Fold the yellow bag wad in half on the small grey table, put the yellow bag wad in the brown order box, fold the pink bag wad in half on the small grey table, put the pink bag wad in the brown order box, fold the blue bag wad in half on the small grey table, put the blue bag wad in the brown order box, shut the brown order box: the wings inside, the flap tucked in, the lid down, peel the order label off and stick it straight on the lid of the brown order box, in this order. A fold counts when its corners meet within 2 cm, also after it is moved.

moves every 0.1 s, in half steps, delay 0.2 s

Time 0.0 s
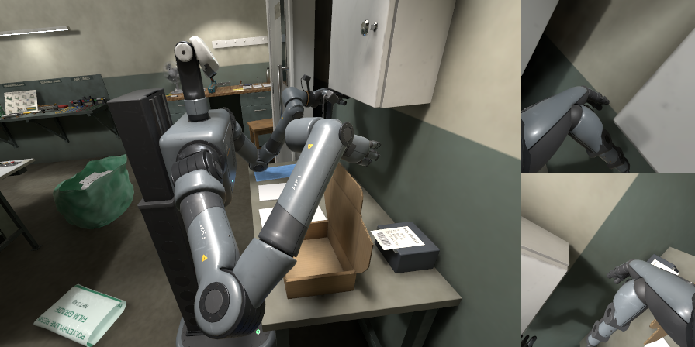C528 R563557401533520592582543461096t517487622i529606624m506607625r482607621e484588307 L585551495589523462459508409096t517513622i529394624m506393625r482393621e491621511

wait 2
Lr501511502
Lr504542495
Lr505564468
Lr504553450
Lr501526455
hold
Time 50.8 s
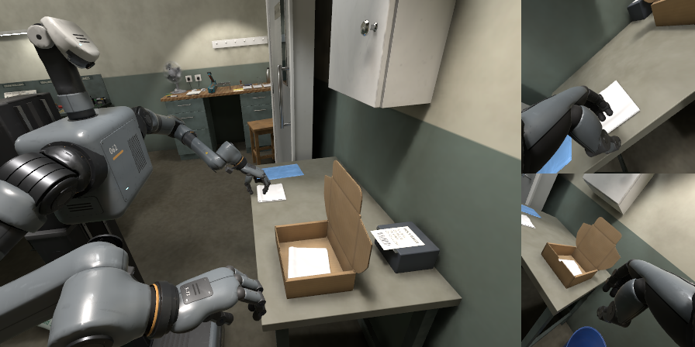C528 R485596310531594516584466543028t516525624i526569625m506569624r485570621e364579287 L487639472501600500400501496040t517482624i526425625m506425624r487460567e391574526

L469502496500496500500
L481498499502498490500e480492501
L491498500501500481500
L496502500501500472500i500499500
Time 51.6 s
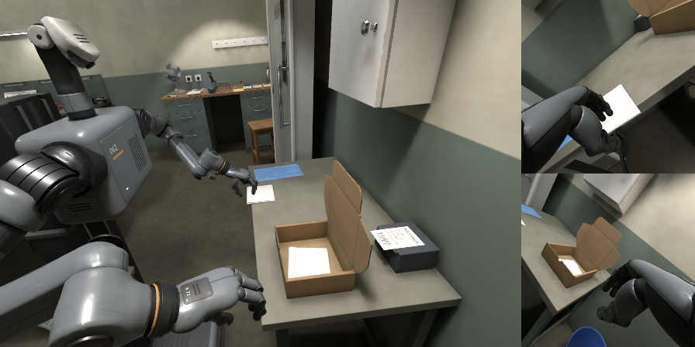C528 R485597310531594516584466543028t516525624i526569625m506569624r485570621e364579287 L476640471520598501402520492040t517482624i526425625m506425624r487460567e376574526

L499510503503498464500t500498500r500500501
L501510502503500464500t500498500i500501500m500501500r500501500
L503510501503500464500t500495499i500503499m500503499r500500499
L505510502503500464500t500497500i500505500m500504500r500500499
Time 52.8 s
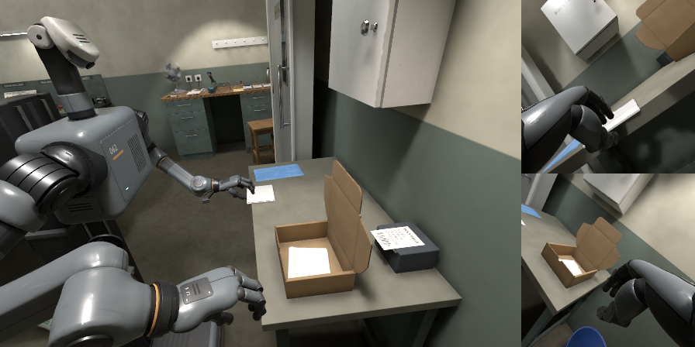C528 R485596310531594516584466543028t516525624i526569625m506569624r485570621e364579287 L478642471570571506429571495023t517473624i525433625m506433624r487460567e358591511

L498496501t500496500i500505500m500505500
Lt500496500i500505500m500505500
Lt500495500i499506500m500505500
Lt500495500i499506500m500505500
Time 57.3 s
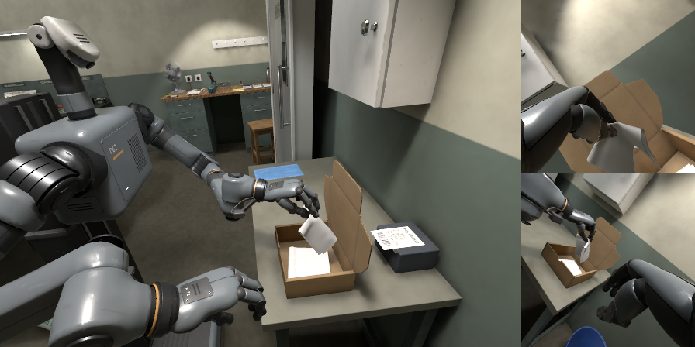C528 R485597310531594516584466543028t516525624i526569625m506569624r485570621e364578287 L529598374569571486431571515000t516463625i524447626m506449625r486457556e438600463

L503572494498500501500
L491566496500500509500e489510497
L478558498504500520500e492508498
L474548498506500528500
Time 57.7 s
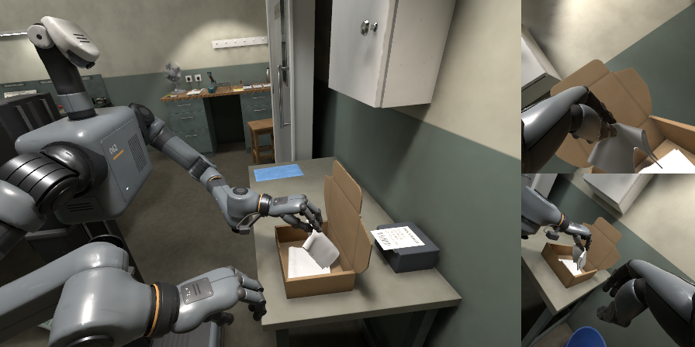C528 R485597310531594516584466543028t516525624i526569625m506569624r485570621e364578287 L531609373569571486431570514000t516463625i524447626m506449625r486457556e436602461

L471538497507500535500
L473534496506500537500
L476534497508500536500t502485495
L480528497508500532500t501491497i500505498m500501498r500501502
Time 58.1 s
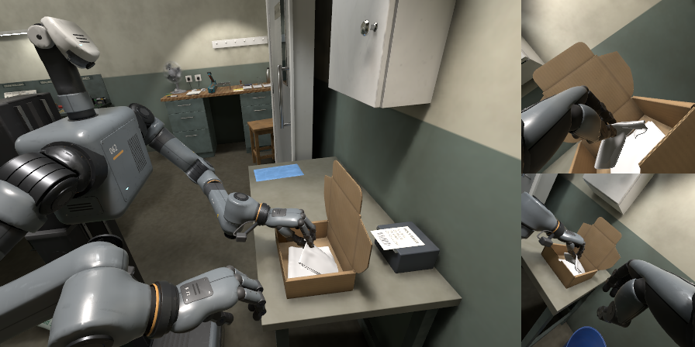C528 R485596310531594516584466543028t516525624i526569625m506569624r485570621e364579287 L526622372557582489420558516000t516463625i524447626m506449625r486457556e434604459

L485522497504502525500t501501498i501492500m500492499r500503506
L493512499503500514500t501509499i501488500m500486500r500501506
Lt501511499i501487499m500486500r500502507
L500498500500500500500m500491500r500500506
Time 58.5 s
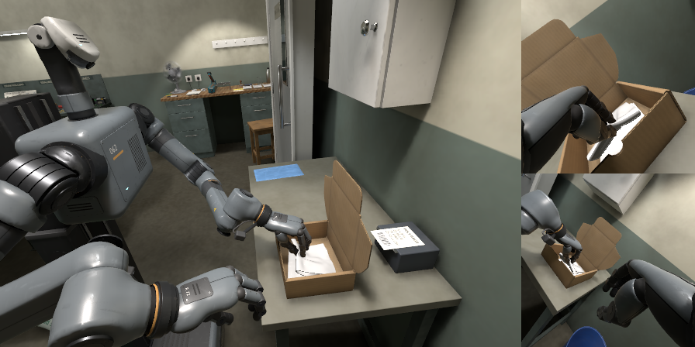C528 R485597310531594516584466543028t516525624i526569625m506569624r485570621e364579287 L520630371532594493408533519000t516463624i524446626m506447625r487458558e434604456

Lt500504500i500496499m500497500r500501504
hold
L501494502502500508500t500503500i500497500m500497500e512490498
L500488500504500520500e528476497
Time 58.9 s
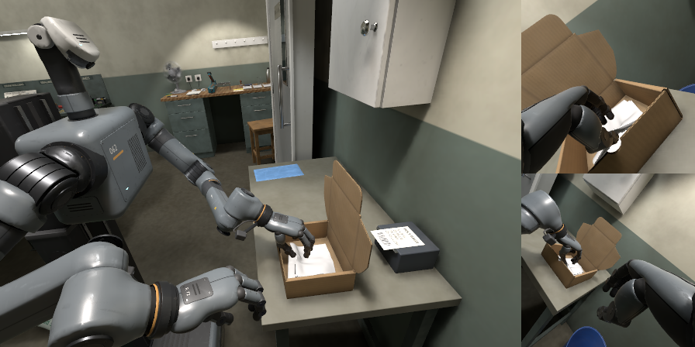C528 R485597310531594516584466543028t516525624i526569625m506569624r485570621e364579287 L520630372530595494407531519023t517473623i525434625m506433624r487460566e435604456

L497468499502500521500t500502500m500498500e540462503
L496446502504500516500e546452514
L494434523503494505500e532464526
L494434548499488494500t500502500i500498500m500498500e520476550
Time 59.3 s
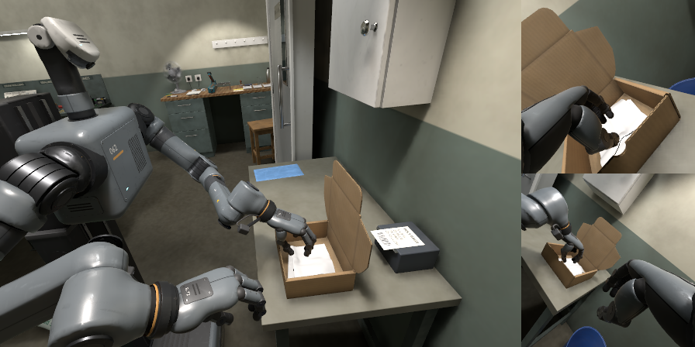C528 R485597310531594516584466543028t516525624i526569625m506569624r485570621e364579287 L520627372520598496404520520028t517475623i526431625m506431624r487460567e440599456

L497448574498484488500t500507500i501493500m500492500e507486569
L502466592499484489500t500513500i501488500m500487500e491498573
L509482602498488496500t500517500i502484500m500484500e480504572
L515494605499492503500m500488500e476502570
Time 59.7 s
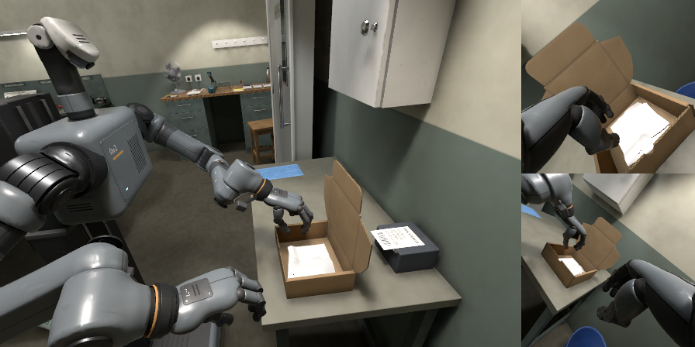C528 R485597310531594516584465543028t516525624i526569625m506569624r485570621e364579287 L519614382522597497403522512032t517477623i526428625m506429625r487460567e445593466

L515500605500492504500e475498568
L517502604501492506500
L517502604501494506500
L517502604501494506500
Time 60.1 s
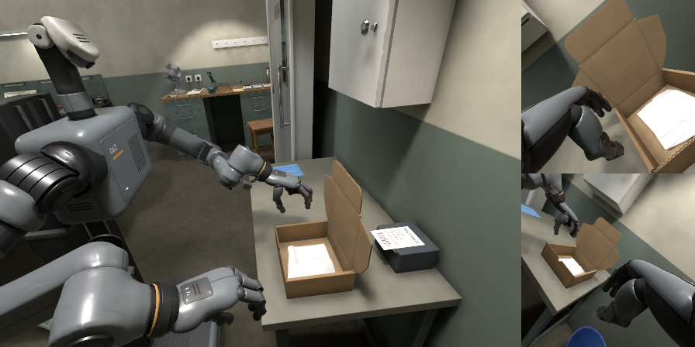C528 R485596310531594516584465543028t516525624i526569625m506569624r485570621e364578287 L521611404523597498403523504064t517493623i527413625m506413625r487460567e440593482

L517502604500494504500
L517500604500494504500e473482555
L515502605503494505500e472478554
L512502607502494504500e469482548
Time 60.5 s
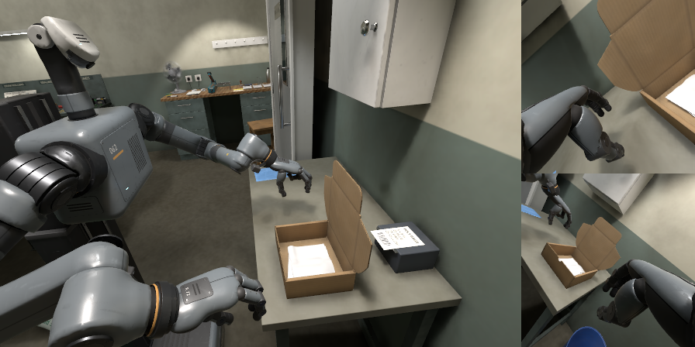C528 R485597310531594516584465543028t516525624i526569625m506569624r485570621e364578287 L525612428518598499402518500066t517494623i527413625m506412625r487460567e433592494

L502506606499492503500e460486549
L490508605501492502500e452486551
L477510601502494499500
L466516598501496497500
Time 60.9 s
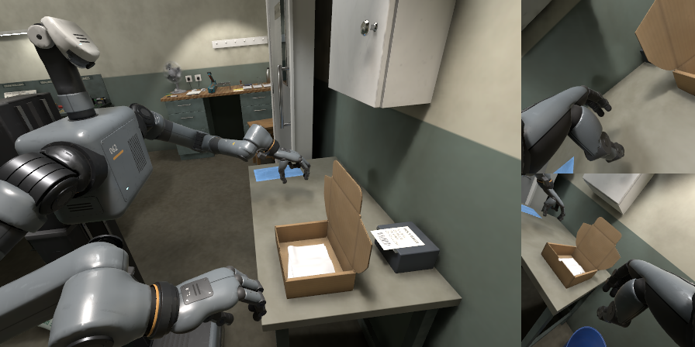C528 R485597310531594516584466543028t516525624i526569625m506569624r485570621e364579287 L527613451515599500401515495066t517494623i527413625m506412625r487460567e426588506

L454518593500496496500
L444520587502496495500
L434524581502496492500
L430526576502498490500e396470535
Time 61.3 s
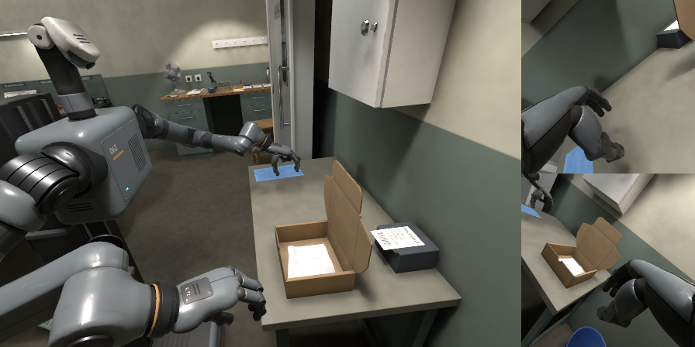C528 R485597310531594516584466543028t516525624i526569625m506569624r485570621e364579287 L520616473517599501402517491066t517494623i527413625m506412625r487460567e410585517

L429526574501498493500
L429526574501498493500
L427526575502496492500
L426526574502496492500
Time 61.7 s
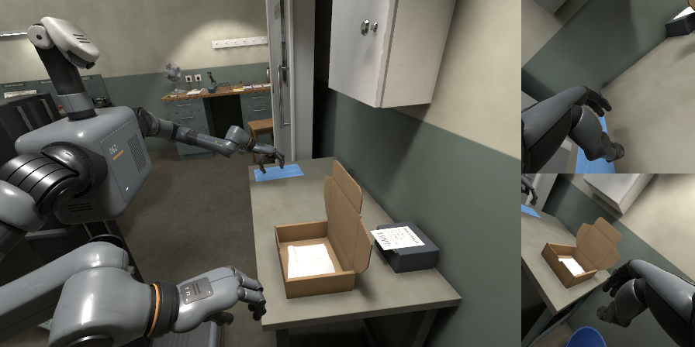C528 R485596310531594516584465543028t516525624i526569625m506569624r485570621e364579287 L505621490523597502403523490066t517494623i527413625m506412625r487460567e388579525

L426528574502498490500
L429528574502498490500
L439524564502496495500
L455518547501496497500
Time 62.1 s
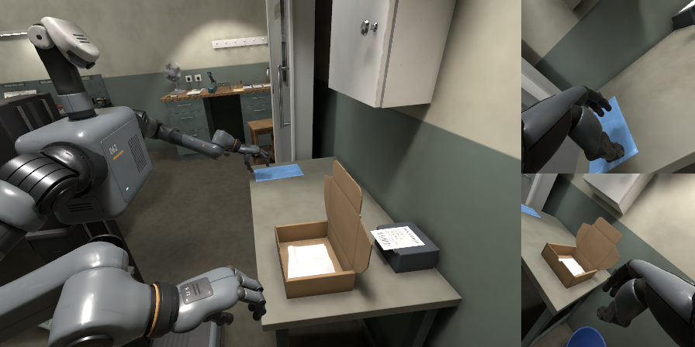C528 R485596310531594516584465543028t516525624i526569625m506569624r485570621e364579287 L489626506530595504406531488066t517494623i527413625m506412625r487460567e365574524

L475510525501498497500
hold
hold
L500502500
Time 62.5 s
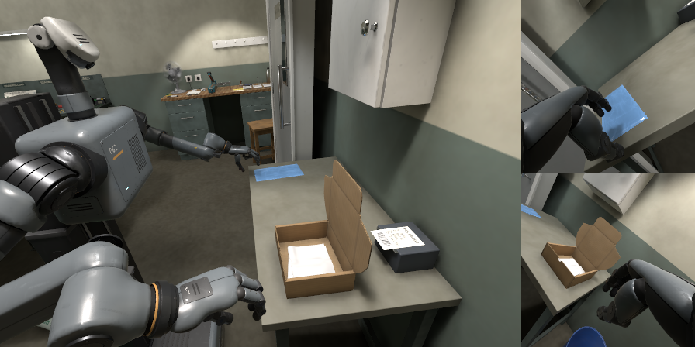C528 R485596310531594516584465543028t516525624i526569625m506569624r485570621e364579287 L479630517534594505407534487066t517494623i527413625m506412625r487460567e353574519

hold
L502508499i500499500
L506528499
L510544497500502500500
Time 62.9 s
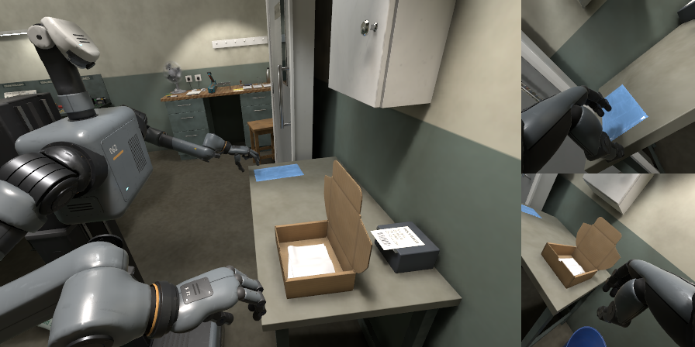C528 R485596310531594515584466543028t516525624i526569625m506569624r485570621e364579287 L479630517534594505407534487066t517494623i527413625m506412625r487460567e353574519

L509550495
L507546496
L504534498
L497522499500502500500t500498500i500501500
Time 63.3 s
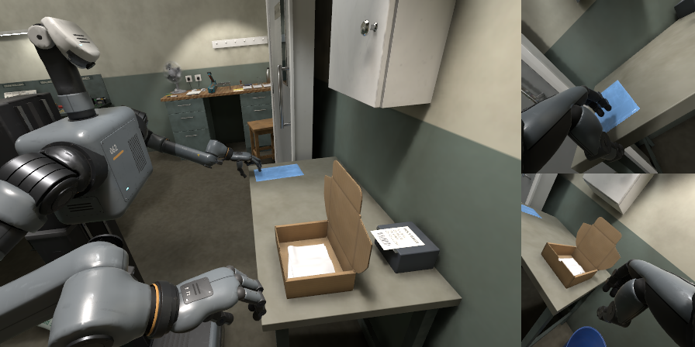C528 R485596310531594515584466543028t516525624i526569625m506569624r485570621e364579287 L481640516534594504407534488066t517494623i527412625m506412625r487460567e355581517

L491510500t500494500i500503500m500502500r500500499
L486502499500502500500t500495500i500504500m500504500r500500501
L477498499500504500500t500496500i499505500m500505500r500500501
L473498501500504500500t500495500i499505500m500505500r500500501
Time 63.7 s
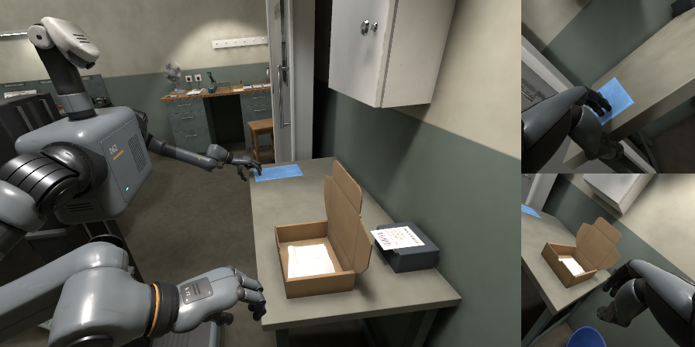C528 R485596310531594516584466543028t516525624i526569625m506569624r485570621e364579287 L480644516534594504407535489062t517491623i527413625m506412625r487460566e355584515

L473498501500504500500i500505500m500505500
L475498500500504500500t500496500i500505500m500505500
L479498500t500496500i500505500m500505500
L487496500500502500500i500504500m500505500
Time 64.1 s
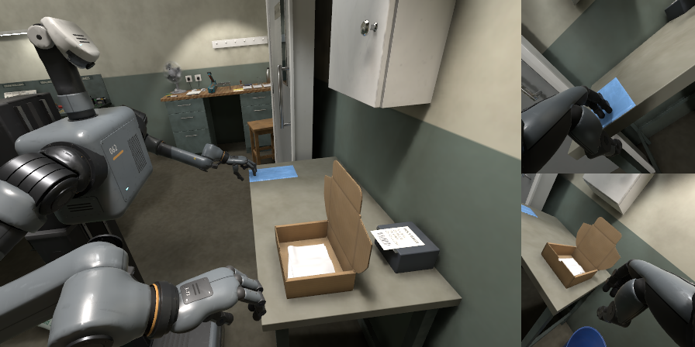C528 R485596310531594516584466543028t516525624i526569625m506569624r485570621e364579287 L475643516535594503407535492051t517486623i527419625m506418625r487460567e351581514

L495492498499502498500t500497500i500502500m500502500r500500499
L498492501500500491500t500501500m500501500
L498500501502500478500t500500501i500501500m500501500
L498506501504500469500t500496500i500503500m500503500r500500499
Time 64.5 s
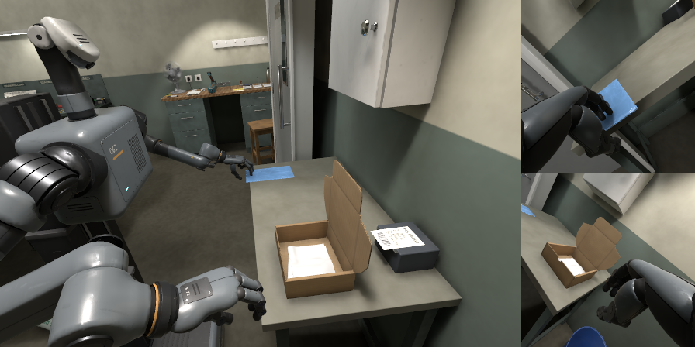C528 R485596310531594516584466543028t516525624i526569625m506569624r485570621e364579287 L472642516536593503407536493044t517483623i526423625m506423625r487460567e348579514

L500510500503500464500t500497500r500500501
L503512501503500464500t500496500r500499500
L503512501502500465500t500499500m500501500r500500501
L504510500502500470500t500496500i500505500m500505500
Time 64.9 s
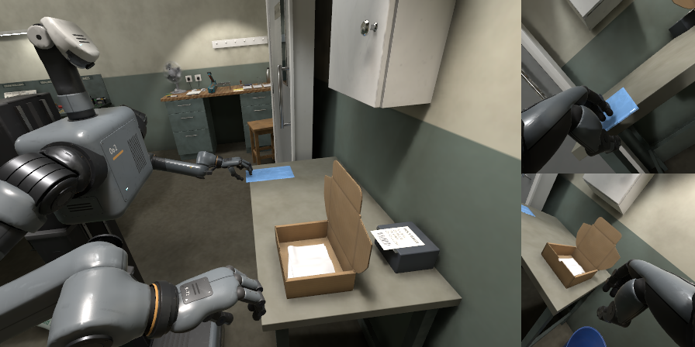C528 R485596310531594516584466543028t516525624i526569625m506569624r485570621e364579287 L473643516557582504418557494039t517481624i526426625m506425625r487460566e342594498

L502504499502500483500t500496500
L500498500t500495500i500505500m500505500
Lt500496500i500505500m500505500
L500496500t500496500i500505500m500505500
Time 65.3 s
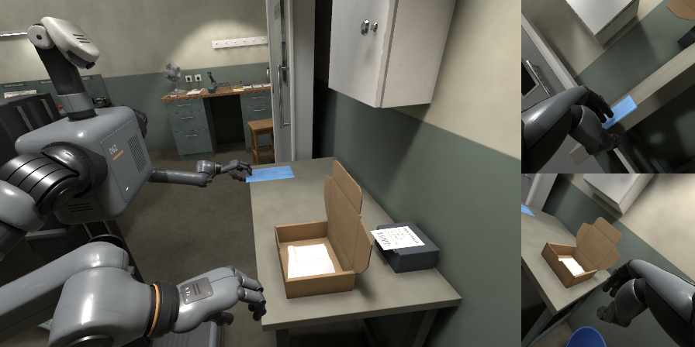C528 R485596310531594515584466543028t516525624i526569625m506569624r485570621e364579287 L474643516571570505430571495031t517477624i526430625m506430625r487460567e344605483

L500494500t500496500i500505500m500505500
Lt500496500i500505500m500505500
L500496500t500496500i500505500m500505500
L500496500t500495500i500505500m500505500
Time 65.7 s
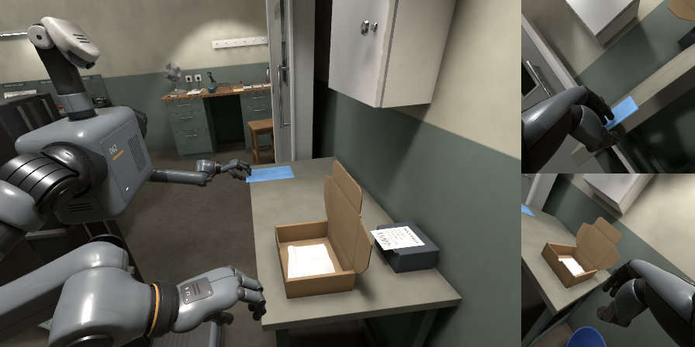C528 R485596310531594515584466543028t516525624i526569625m506569624r485570621e364579287 L474642516571571505430571495021t517472624i525436625m506435625r487460567e344604484

L500496500t500495500i500505500m500505500
L500496500t500495500i500505500m500505500
Lt500495500i499505500m500505500
Lt500495500i499506500m500505500
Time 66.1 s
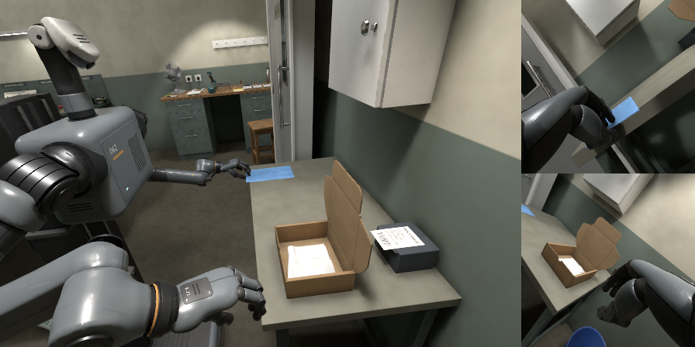C528 R485596310531594516584466543028t516525624i526569625m506569624r485570621e364579287 L474642516571571505430571495009t517467624i525441625m506441625r487460567e344604484

Lt500495500i499506500m500506500
Lt500495500i499506500m500506500
Lt500494499i499506498m500506499
Lt500492499
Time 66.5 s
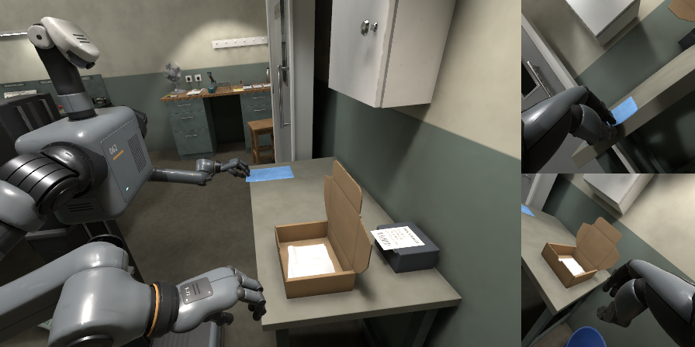C528 R485596310531594516584466543028t516525624i526569625m506569624r485570621e364579287 L474641516571571505430571495000t517463624i524447626m506447625r487460567e344604484

Lt500494499
Lt501489497i500505499m500505498r500500499
Lt501485495i499507497m500507496r500500497
L504496503499500503500t502483494i499508497m500508496
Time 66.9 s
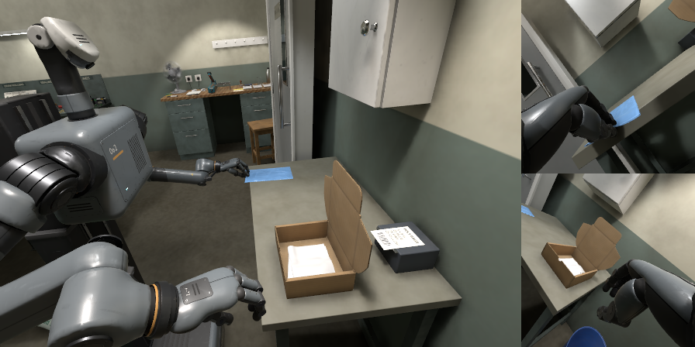C528 R485596310531594516584465543028t516525624i526569625m506569624r485570621e364579287 L474641516571570506430571495000t516463625i524450625m506449626r487460567e343604484

L513476502498504510500r500500497
L522454502498506517500r500500497
L530436502499508523500r500500497
L538430500499508528500r500500497
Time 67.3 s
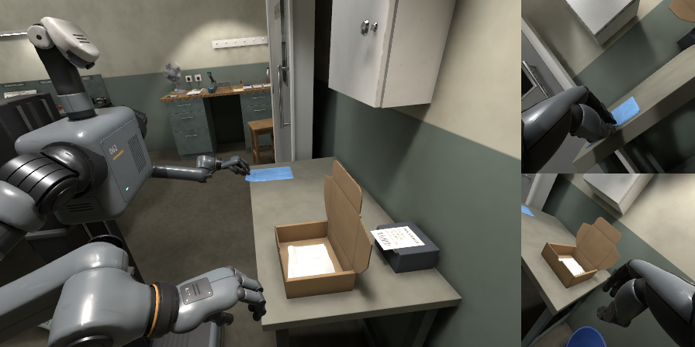C528 R485597310531594516584466543028t516525624i526569625m506569624r485570621e364579287 L476638516567574504426567496000t516460624i524449625m506451625r487460564e343602488

L545436499498506530500r500500497
L549444499499502532500
L551450498499500532500r500499497e593352593
L552456495501502531500e607342570
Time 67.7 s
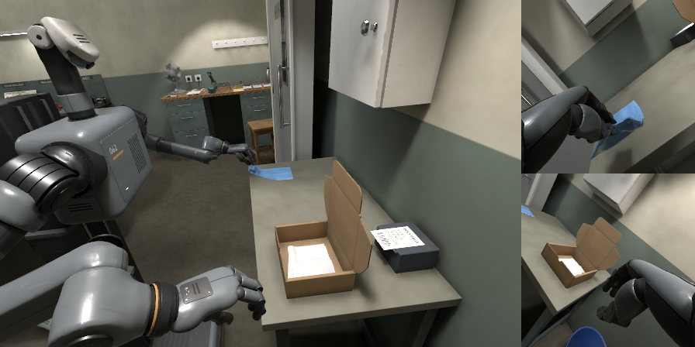C528 R485596310531594516584465543028t516525624i526569625m506569624r485570621e364579287 L484624517549587500413549499000t516460624i524449625m506451625r487460560e350580514

L554466494501502531500e619344541
L550474496500502530500r500499499e608370515
L538482500502500524500t502487496e580418501
L528486506500498518500r500499499e551466498
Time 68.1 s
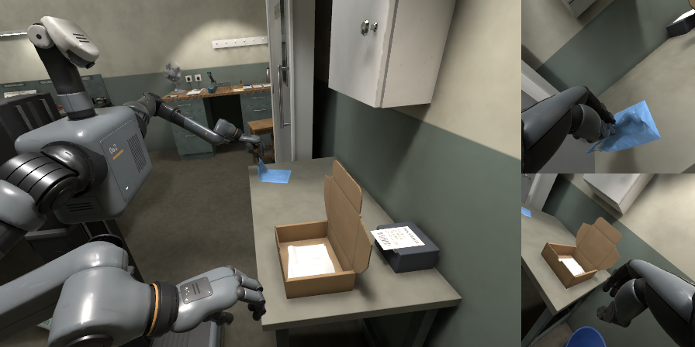C528 R485596310531594515584465543028t516525624i526569625m506569624r485570621e364578287 L494617516527596500404527499000t516460624i524448625m506451625r487459557e373547530

L524490507500498516500r500499499e537498501
L523496501500500518500
L528496497500502518500
L522498495500502516500
